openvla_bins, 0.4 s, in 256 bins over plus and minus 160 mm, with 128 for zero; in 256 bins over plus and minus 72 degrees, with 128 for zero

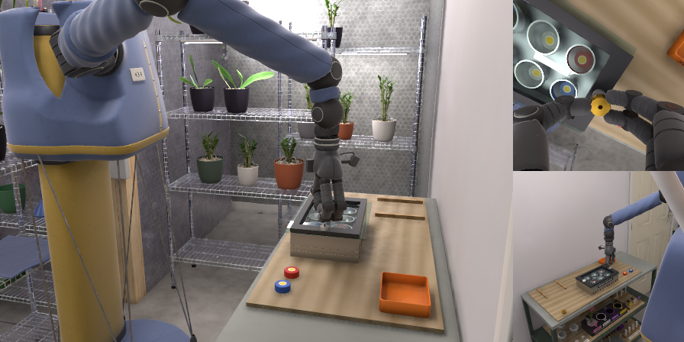R 173 117 1218, 1 97 25, 19 24 -95, 17, tips 0 -21 158, 15 18 159, -15 18 159. Base. Camera 551, -1 -97 -26

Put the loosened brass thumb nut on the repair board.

128 106 179 128 163 137 3 128 128 128 128 128 128 128 128 128 128 128 128
